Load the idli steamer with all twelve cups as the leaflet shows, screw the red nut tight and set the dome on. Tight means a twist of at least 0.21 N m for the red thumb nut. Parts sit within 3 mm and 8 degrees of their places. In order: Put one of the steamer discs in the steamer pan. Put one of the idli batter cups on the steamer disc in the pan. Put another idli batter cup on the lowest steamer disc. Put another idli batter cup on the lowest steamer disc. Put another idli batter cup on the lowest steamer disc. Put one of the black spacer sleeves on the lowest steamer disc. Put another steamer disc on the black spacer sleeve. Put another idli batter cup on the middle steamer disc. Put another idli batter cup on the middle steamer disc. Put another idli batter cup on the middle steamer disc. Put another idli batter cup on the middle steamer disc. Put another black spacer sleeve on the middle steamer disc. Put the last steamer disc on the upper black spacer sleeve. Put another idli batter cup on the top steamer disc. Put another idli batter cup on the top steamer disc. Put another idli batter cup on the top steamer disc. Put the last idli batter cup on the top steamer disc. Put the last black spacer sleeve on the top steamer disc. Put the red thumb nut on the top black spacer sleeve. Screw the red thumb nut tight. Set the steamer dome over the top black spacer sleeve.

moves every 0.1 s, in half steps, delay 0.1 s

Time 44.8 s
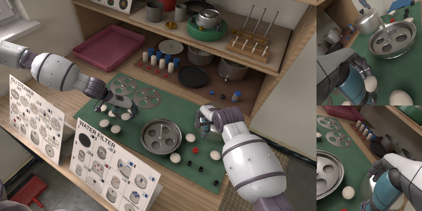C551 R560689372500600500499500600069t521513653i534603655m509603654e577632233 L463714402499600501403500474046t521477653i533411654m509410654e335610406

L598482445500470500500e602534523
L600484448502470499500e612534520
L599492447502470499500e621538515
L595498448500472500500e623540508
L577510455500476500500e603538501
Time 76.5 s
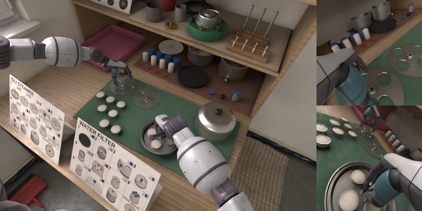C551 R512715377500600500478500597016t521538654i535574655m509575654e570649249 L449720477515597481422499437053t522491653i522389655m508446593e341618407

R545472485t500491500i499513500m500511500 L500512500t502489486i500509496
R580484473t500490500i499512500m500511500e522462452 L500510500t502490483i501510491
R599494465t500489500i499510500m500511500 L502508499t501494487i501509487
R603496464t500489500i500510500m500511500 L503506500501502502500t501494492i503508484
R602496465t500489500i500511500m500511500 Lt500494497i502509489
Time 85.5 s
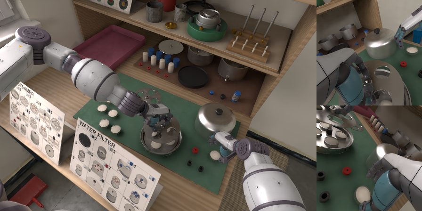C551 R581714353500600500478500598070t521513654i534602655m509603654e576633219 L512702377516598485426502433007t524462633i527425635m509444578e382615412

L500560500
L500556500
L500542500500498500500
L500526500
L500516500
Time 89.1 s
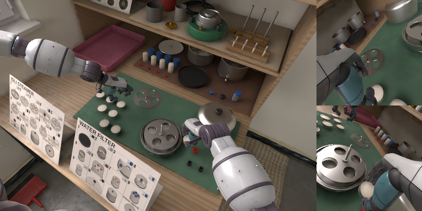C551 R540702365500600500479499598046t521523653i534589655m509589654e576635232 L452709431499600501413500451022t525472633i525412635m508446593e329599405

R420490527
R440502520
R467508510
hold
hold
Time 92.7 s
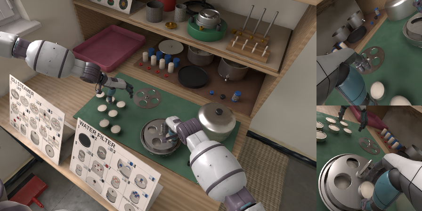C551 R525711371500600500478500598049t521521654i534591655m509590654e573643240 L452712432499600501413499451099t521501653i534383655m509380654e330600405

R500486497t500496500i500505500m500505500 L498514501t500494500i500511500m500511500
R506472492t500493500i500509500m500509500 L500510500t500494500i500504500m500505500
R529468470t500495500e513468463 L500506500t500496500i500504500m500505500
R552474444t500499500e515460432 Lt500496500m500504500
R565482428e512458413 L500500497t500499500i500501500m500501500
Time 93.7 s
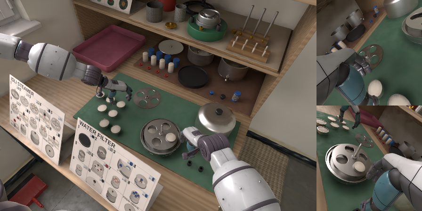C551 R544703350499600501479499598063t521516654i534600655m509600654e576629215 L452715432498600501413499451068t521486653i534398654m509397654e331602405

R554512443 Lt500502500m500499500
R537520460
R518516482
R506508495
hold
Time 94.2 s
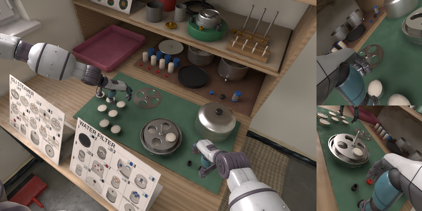C551 R556705337499600501480499598063t521516654i533600655m509600654e575625202 L451715431498600501413499451069t521486653i534397655m509397654e331602405

hold
Rt500502500i500498500m500498500 L499522498t500498500i500502500m500502500
Rt500505500i500495500m500495500 L496540498499502498500t500495500i500505500m500505500
Rt500509500i500491500m500492500 L496544498
Rt500511500i500490500m500490500 L498526501t500495500i500505500m500505500
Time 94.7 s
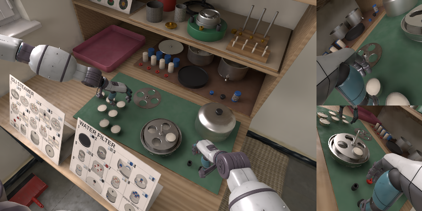C551 R556706337500600501480499598060t521518654i533598655m509598654e575625202 L451719431498600501412499452066t521485653i534399655m509399654e332604406

Rt500503500i500498500m500498500 L500514500t500496500i500505500m500505500
Ri500499500m500499500 L502504499500500500500t500496500i500505500m500505500
Rt500501500i500497500m500498500 Lt500497500i500505500m500505500
Rt500502500i500498500m500499500 Lt500496500i500505500m500505500
Rt501508498i500496499m500497499 Lt500496500i500505500m500505500
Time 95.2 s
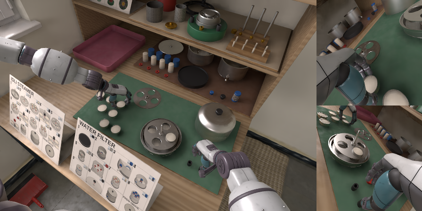C551 R556706337500600501480499598044t521525654i533589655m509590654e575625202 L451723431499600500412499452051t522479653i534408655m509407654e332607406

Rt500502500i500499500m500499500 Lt500501500i500505500m500505500
Rt500503500i500498500 Lt500497500i500501500m500501500
Rt500506499i500496499m500497499 Lt500491499i500503499m500502499
Rt500499500i501500500m500499500 Lt501484498i499504499m500504499
Rt500498500i500501500 L500498500t501485497i499506498m500505498
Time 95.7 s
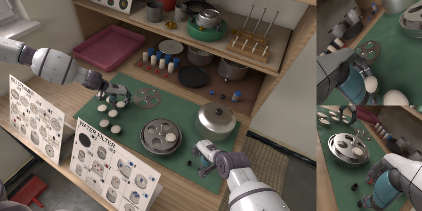C551 R556706337500600501480499598034t522532653i533585654m509587654e575625202 L451723431499600500412499452047t521477653i534410655m509410654e332607406

L500486500t501485498i499508499m500508498
Ri500501500 L505474496i499509499
L526464472t501486498e508486503
L552460447500502500500e528486511
L569458430500504500500e541490514
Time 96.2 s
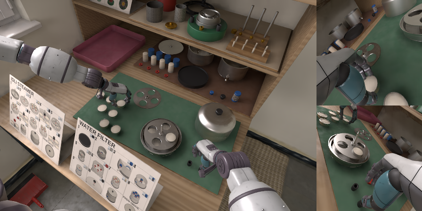C551 R556706337500600501480499598038t521529653i534587654m509587654e575625202 L453719429499600500412499452046t522477653i534411655m509410654e332605406

L574464426500506500500e548496516
L572466425500506500500e554498517
L571468426498506501500e560498517
L571466426e564496516
L572468425500504500500e568496515
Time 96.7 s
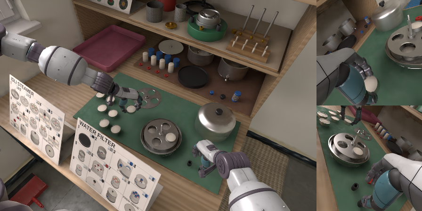C551 R556706337500600501480499598038t521529653i534587654m509587654e575625202 L471709411499600500410499456046t522477653i534411655m509410654e345603410

L572470425500506500500e574496513
L574470426500506500500e576496511
L572476425500506500500e582500509
L571480426e585502506
L559494439499504498500e574506503
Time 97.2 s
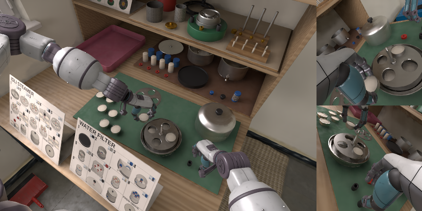C551 R556706337500600500480499598038t521529653i534587654m509587654e575625202 L490701391498600501408499460046t522477653i534411655m509410654e364603413

L544504457
L521508479500502500500
hold
L498500501
hold
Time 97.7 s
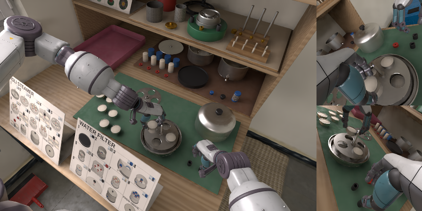C551 R556706337499600501480499598038t521529653i534587654m509587654e575625202 L500701382498600501408499462046t522477653i534411655m509410654e376604414

L500504500
L501520502502500499500
L503538503
L503542503
L501532502
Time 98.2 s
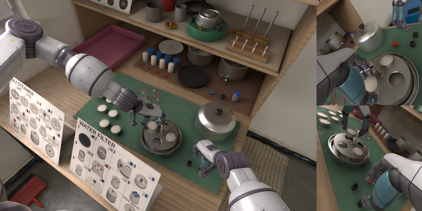C551 R556706337499600501480499598038t521529653i534587654m509587654e575625202 L500707382499600501408499462046t522477653i534411655m509410654e377609413

L500520500
L499512498e503504500
Le503498500
L500502500
hold
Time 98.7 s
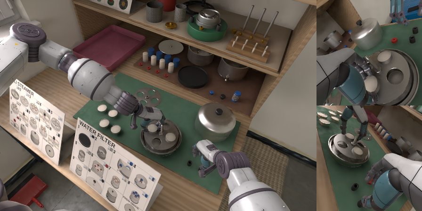C551 R556706337500600501480499598038t521529653i534587654m509587654e575625202 L500711382499600501408499462046t522477653i534411655m509410654e377611413

hold
hold
L502500499t501488498i500506499m500505499
L502502499t500496500i500502500m500502500
L500502500t500501500i500499500m500499500
hold
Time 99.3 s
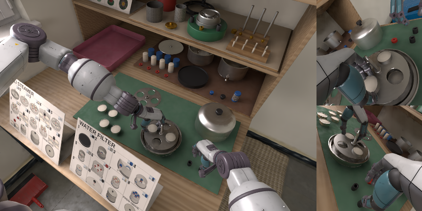C551 R556706337500600501480499598038t521529653i534587654m509587654e575625202 L500711382499600501408499462046t522477653i534411655m509410655e377611413

Li500499500m500499500
L500498500t500501500i500499500m500499500
L497484503t500503500i500497500m500497500
L492472512500502500500t500506500i499491500m500493500
L471474543500508500500t500508500i500490500m500491500e459464501
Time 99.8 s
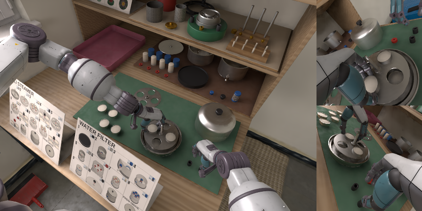C551 R556706337499600501480499598038t521529653i534587654m509587654e575625202 L500709383499600501408500462053t521480654i534408655m509407655e376609413

L447490577500514500500t500507500i500491500m500491500e433458499
L436500597500516500500t500504500e421458497
L432506598497518500500t500501500e427458494
L432506596498518501500e437450494
L429504592500518500500e440462491
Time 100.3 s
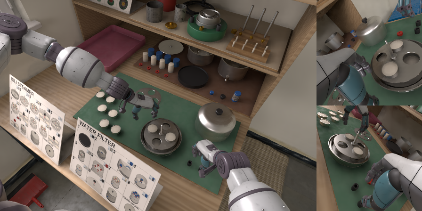C551 R556706337500600501480499598038t521529653i534587654m509587654e575625202 L485707403500600501403500475070t521487654i534397655m509397655e358598413

L425502588500518500500e429486487
L417506582498518501500e426500484
L412506576498518501500e433500484
L411506568500518500500e424520479
L407508561501518502500e414538474
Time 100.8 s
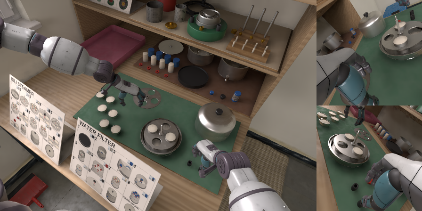C551 R556705337500600501480499598038t521529653i534587654m509587654e575625202 L465708424500600501400500491070t521487654i534397655m509397655e340597408

L401508556501520502500e417540471
L398510556500520500500e427534470
L401516553500518500500e440532473
L420526542498516501500e459528480
L445534528498512501500e481524490
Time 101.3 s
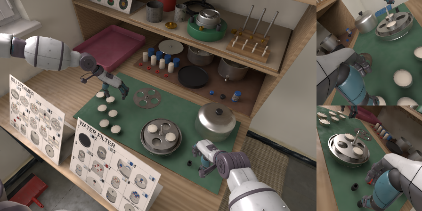C551 R556705337500600501480499598038t521529653i534587654m509587654e575625202 L440711438500600501400500507070t521487654i534397655m509397655e322607401

L473524515501508502500
hold
hold
L500500500
L500502500t500499500i500501500m500502500
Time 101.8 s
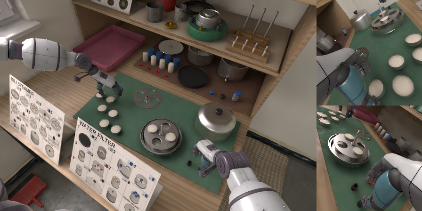C551 R556706337500600501480499598038t521529653i534587654m509587654e575625202 L434715441500600502401500512070t521487654i534397655m509397655e321608401

L497520500498498501500t500495500i500504500m500505500
L495538497m500505500
L496540495i500504500m500505500
L499528496499500498500t500496500i500505500m500505500
L499514498i500505500m500505500
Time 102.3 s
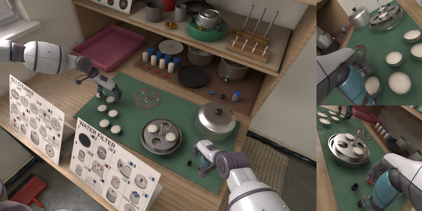C551 R556706337500600501480499598038t521529653i534587654m509587654e575625202 L434722440499600501401499511060t521483654i534401655m509403655e322612401

Lt500496500i500506500m500506500
L501498502t500496500i500507500m500506500
Lt500496500i500507500m500506500
Lt500500499i500507500m500500499
Lt500497499i500503499m500502499
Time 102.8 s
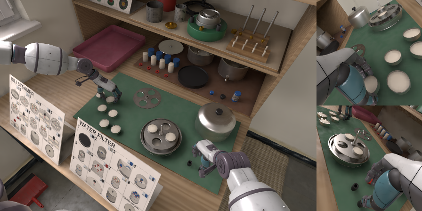C551 R556706337500600501480499598038t521529653i534587654m509587654e575625202 L434723440500600500401500511049t521479654i534410655m509410655e322612401

Lt500491499i499504499m500504499
Lt501484498i499505498m500507498
Lt501484498i499506499
Lt501484497i499508498m500507498
L500488500t501484498
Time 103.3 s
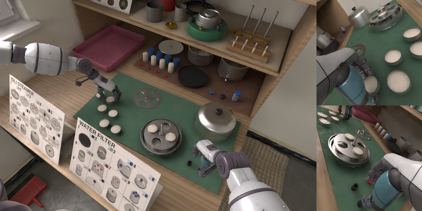C551 R556706337500600501480499598038t521529653i534587654m509587654e575625202 L433723440500600500401500511047t521478653i534411655m509411654e322612401

L505474496
L534464478500502500500t501485498e512478508
L570464456500506500500e537476518
L592468442501508502500e553478525
L597472441501508502500e559480526
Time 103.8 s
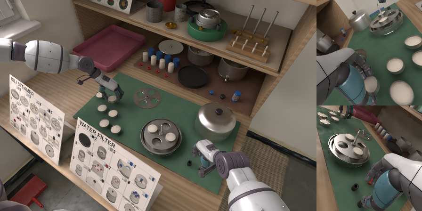C551 R556705337500600501480499598038t521529653i534587654m509587654e575624202 L443716435500600500401500514047t521478653i534411655m509411654e328607404

L595476439498508501500e565482526
L594472440499510498500e569482525
L594472440499510498500e572482522
L595476439500508500500e576482521
L597472441500508500500e582480519
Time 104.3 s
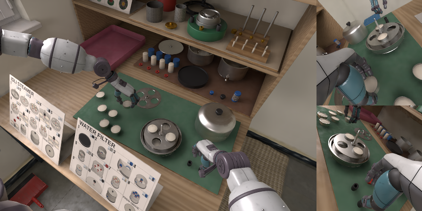C551 R556706337500600501480499598038t521529653i534587654m509587654e575624202 L467709419499600500402499521047t521478653i534411655m509411654e346602410

L594478438500508500500e585482516
L597474441502508499500e585482514
L594478438500510500500e589486511
L594480438499510498500e593488507
L597476441500508497500e592484503
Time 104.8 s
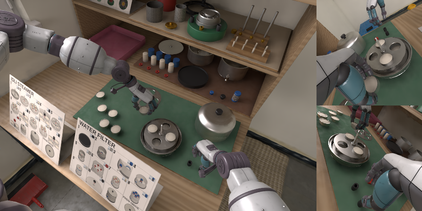C551 R556706337499600500480500598038t521529653i534587654m509587654e575625202 L490704405499600500404499528047t521478653i534411655m509411654e365599413

L597482441500508500500e597490499
L594488440500508500500e595496494
L580496449499506498500e583502492
L558508463500506497500
L530510480
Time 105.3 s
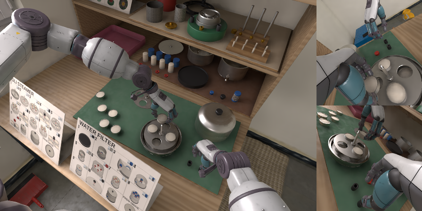C551 R556706337500600501480499598038t521529653i534587654m509587654e575624202 L514700390499600500406499535047t521478653i534411655m509411654e389597413

hold
hold
L497500500
hold
hold
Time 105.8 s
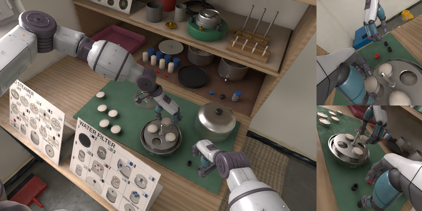C551 R556706337500600501480499598038t521529653i534587654m509587654e575625202 L518701388500600500407500536047t521478653i534411655m509411654e393598412

L500524500
L497544500
L497548500e510524499
L500532503
L500522500
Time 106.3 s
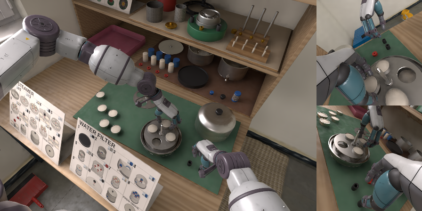C551 R556706337500600501480499598038t521529653i534587654m509587654e575625202 L518709388500600500407500536047t521478653i534411655m509411654e395603412

L500514500
L500506500
hold
hold
hold
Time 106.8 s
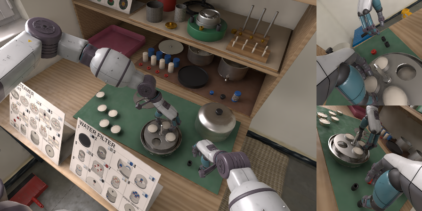C551 R556706337500600501480499598038t521529653i534587654m509587654e575625202 L518712388500600500407500536047t521478653i534411655m509411654e395604412

L500502500t501492499i500504499m500504499
Lt499500500i500501500m500501500
Lt500501500i500499500m500499500
hold
Lt501500500i500499500m500499500
L500498500t500501500i500499500m500499500
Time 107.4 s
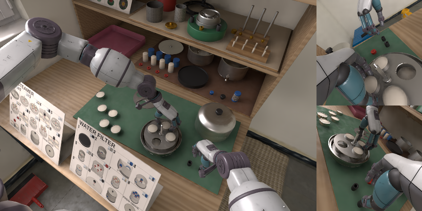C551 R556706337500600501480499598038t521529653i534587654m509587654e575625202 L518712388500600500407500536050t521480653i534410655m509410654e395604412

L500482500t500505500i500494500m500494500
L494466502t500508500i500490500m500490500
L470456518500498500500t500508500i500489500m500489500e463470506
L439462537500496500500t500504500e433474508
L418476552500496500500t500501500e407486509
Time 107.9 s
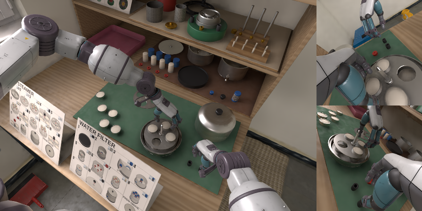C551 R556706337499600501480499598038t521529653i534587654m509587654e575625202 L516706389500600501407500536066t521487653i534401655m509400654e391601413

L405492558500496500500t500499500e399502505
L402504561498496501500e398510501
L405502561e400510497
L405508558498496501500e404514493
L403508559e406514489
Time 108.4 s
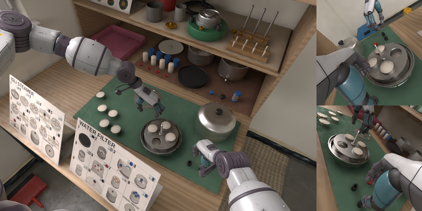C551 R556705337500600501480499598038t521529653i534587654m509587654e575624202 L492703404501600501405500533070t521487653i534398655m509397654e366600413

L405504561500496500500e410510485
L405508561500496500500e413512482
L403510559501496502500e416514479
L405508561500496503500e419512477
L406510560498496501500e427510476
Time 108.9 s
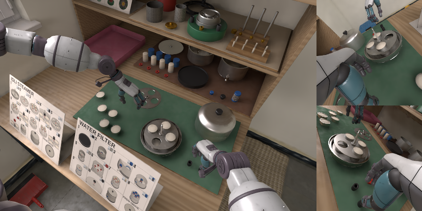C551 R556706337500600501480499598038t521529653i534587654m509587654e575625202 L464706420501600501404500529070t521487653i534398655m509397654e338605408

L406510560500496500500e431510475
L403512559501496502500e435510474
L403512559501496502500e440510473
L405512561500496500500e447508475
L405516558498496501500e454508477
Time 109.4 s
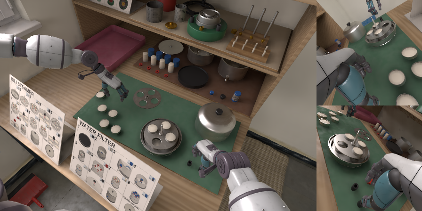C551 R556705337500600501480499598038t521529653i534587654m509587654e575625202 L439708436501600501403501526070t521487653i534397655m509397654e321607401

L406518560498496501500e459510477
L410520558501496502500e467510481
L424526547501496502500e478510487
L446528533
L473516518
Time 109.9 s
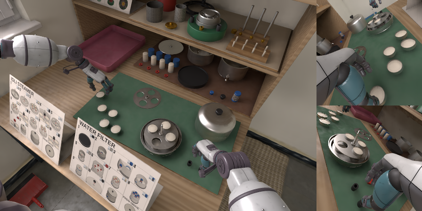C551 R556706337500600501480499598038t521529653i534587654m509587654e575624202 L419713448501600501403500523070t521487653i534397655m509397654e314609397

hold
hold
L502500499500498500500
hold
hold
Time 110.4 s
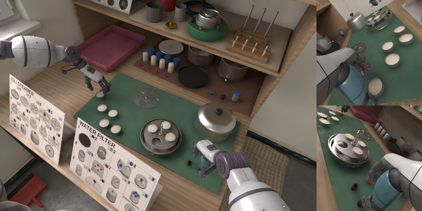C551 R556706337499600501480499598038t521529653i534587654m509587654e575625202 L415715451501600501402500522070t521487653i534397655m509397654e313610396

L503510497t500498500i500502500m500502500
L508522493498500501500t500495500i500505500m500505500
L506530495
L503530500t500496500i500505500m500505500
L500526500t500496500i500505500m500505500
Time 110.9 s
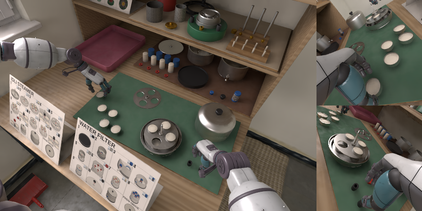C551 R556706337500600501480499598038t521529653i534587654m509587654e575625202 L416719450500600500402500521061t521483653i534402655m509401654e315613397

L502520499t500496500i500505500m500505500
L500512500t500496500i500505500m500505500
Lt500496500i500505500m500505500
Lt500496500i500505500m500505500
Lt500501500i500505500m500501500
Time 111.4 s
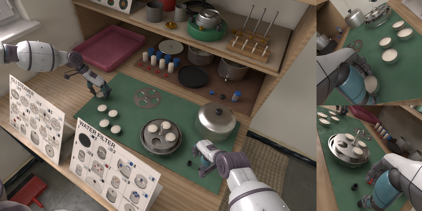C551 R556706337500600501480499598038t521529653i534587654m509587654e575625202 L416723450500600500402500521049t522478654i534410655m509409655e316614397

Lt500497499i499501499m500501499
Lt500491499i499503499m500503499
Lt501484498i499505499m500506499
L500496500t501485498m500506499
L500484500t501485498i499508499m500508498
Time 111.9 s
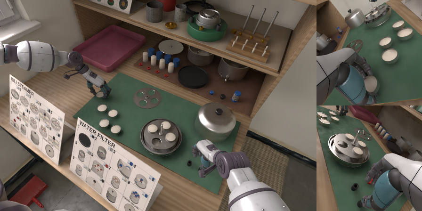C551 R556706337500600501480499598038t521529653i534587654m509587654e575625202 L416723450500600500402500521047t522477653i534410655m509409654e316614397

L506472495e494482500
L534468469500504500500e504480505
L563470438500508500500e513482510
L580472424500510500500
L581478420498510501500
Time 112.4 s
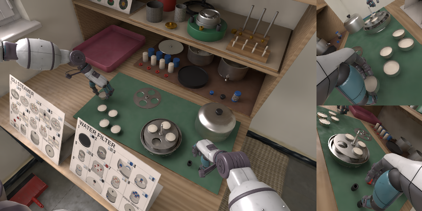C551 R556705337500600501480499598038t521529653i534587654m509587654e575624202 L424716442500600500403500525046t522477653i533411655m509410654e316610398

L583478421500510500500e531488518
L580480421500510500500e538486520
L580480421500510500500e541490520
L583478421499510498500e548488522
L581480420499510498500e555486524
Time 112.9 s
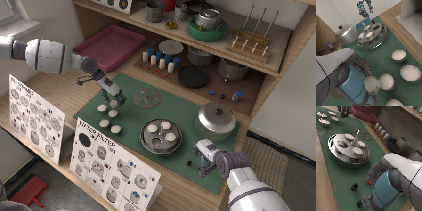C551 R556706337500600500480499598038t521529653i534587654m509587654e575625202 L448711419499600500406499534046t522477653i533411655m509410654e328607404

L580478421499512498500e556486523
L580480421500510500500e565486523
L580482421500510500500e569488522
L581480420499510498500e574488521
L583480421499510498500e581484520
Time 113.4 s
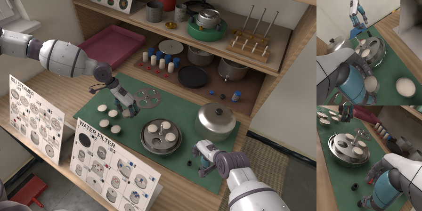C551 R556706337500600501480499598038t521529653i534587654m509587654e575624202 L469705399500600500410499543046t522477653i533411655m509410654e345603410

L581484420500512500500e585484519
L581482420500512500500e587488515
L581484420499510498500e591490511
L581484420499510498500e596488507
L580490418499510498500e600490503
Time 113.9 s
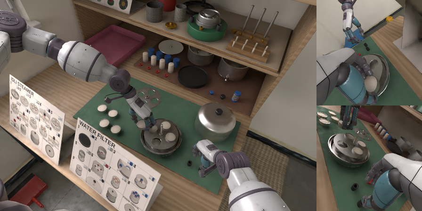C551 R556706337500600500480499598038t521529653i534587654m509587654e575625202 L490701378499600500414499551046t522477653i533411655m509410654e369599414

L578492422500510500500
L564502437500508500500
L547508454500506497500
L524508476
hold
